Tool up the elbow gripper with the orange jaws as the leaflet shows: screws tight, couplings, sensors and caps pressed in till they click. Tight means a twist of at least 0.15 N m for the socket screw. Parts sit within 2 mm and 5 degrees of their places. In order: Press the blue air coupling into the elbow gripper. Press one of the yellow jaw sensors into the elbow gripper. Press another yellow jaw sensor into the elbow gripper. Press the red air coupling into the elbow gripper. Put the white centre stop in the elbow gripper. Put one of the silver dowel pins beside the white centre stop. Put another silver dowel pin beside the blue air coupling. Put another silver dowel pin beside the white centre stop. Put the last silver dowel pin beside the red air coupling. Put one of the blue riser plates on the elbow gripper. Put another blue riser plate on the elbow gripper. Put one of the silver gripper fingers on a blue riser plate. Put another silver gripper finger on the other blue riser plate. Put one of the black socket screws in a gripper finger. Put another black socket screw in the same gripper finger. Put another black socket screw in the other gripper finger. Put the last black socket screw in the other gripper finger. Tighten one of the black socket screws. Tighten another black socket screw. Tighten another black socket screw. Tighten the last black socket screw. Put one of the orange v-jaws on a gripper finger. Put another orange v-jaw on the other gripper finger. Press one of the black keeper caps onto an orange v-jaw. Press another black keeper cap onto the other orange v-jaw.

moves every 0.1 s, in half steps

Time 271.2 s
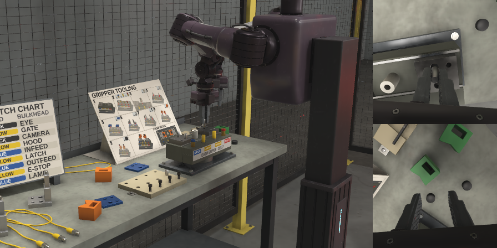C515 R532626811500600500599500512038e600529796 L519632761500600500580500561010e500533694

L499498494
hold
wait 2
L502500498
L502506498
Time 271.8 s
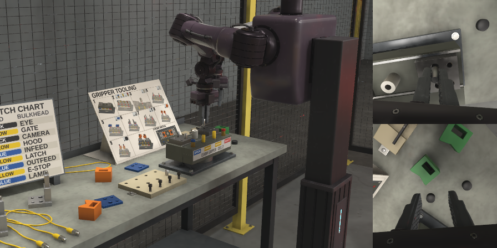C515 R532626811500600500599500512038e600529796 L519632761500600500579500561010e500533694

L502508498
L499508496
L499510496
L501510496
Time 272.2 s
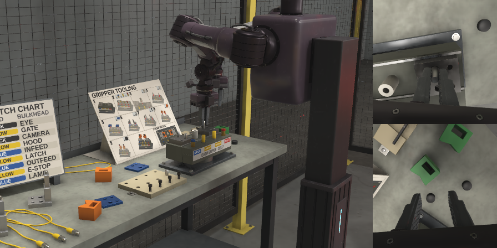C515 R532626811500600500599500512038e600529796 L519634761500600500579500561010e501535695

L501508496
L502508498
L502508498
L502508498
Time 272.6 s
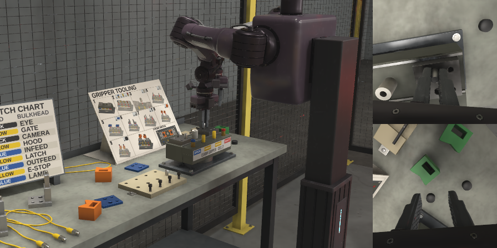C515 R532626811500600500599500512038e600529796 L519636761500600500579500561010e501536695

L499506496
hold
hold
hold
L500498498
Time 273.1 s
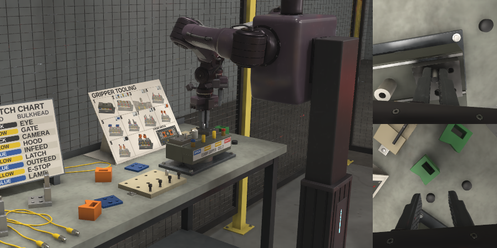C515 R532626811500600500599500512038e600529796 L519637761500600500580500561010e501536695

hold
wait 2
L501498496
hold
hold
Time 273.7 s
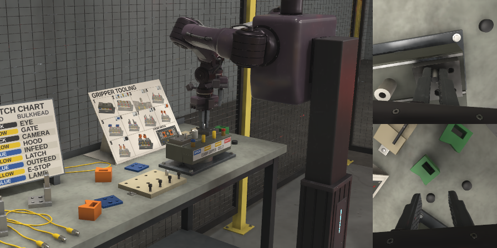C515 R532626811500600500599500512038e600529796 L519637761500600500579500561010e501536695

hold
L501498496500500500515
hold
hold
hold
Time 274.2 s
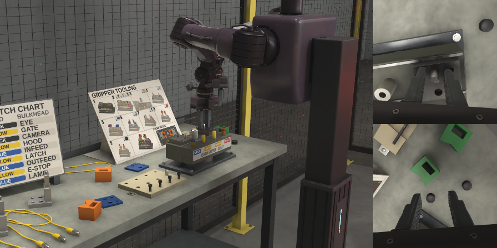C515 R532626811500600500599500512038e600529796 L519637761500600500579500561025e501536695

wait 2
L500496498
L500480498
L499466494500500500503
R501498496 L494460481
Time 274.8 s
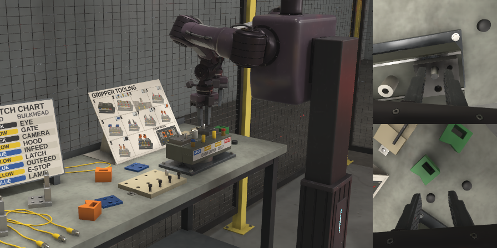C515 R532626811500600500599500512038e600529796 L519633761500600500579500561025e500534695

L486462464500496500500
L471472441500490500500
L460484416500486498500
L452492400500484498500
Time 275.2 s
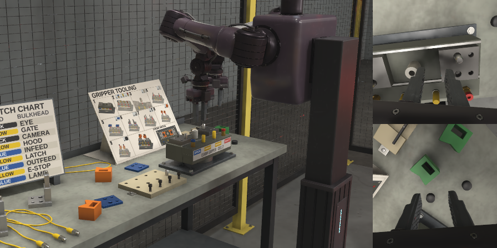C515 R532626811500600500599500512038e600529796 L513627749500600500575500566028e490530684

L451500392500480500500
L451504392500478500500e448496409
L451508392500476500500e455498403
L451512394500476500500e463504401
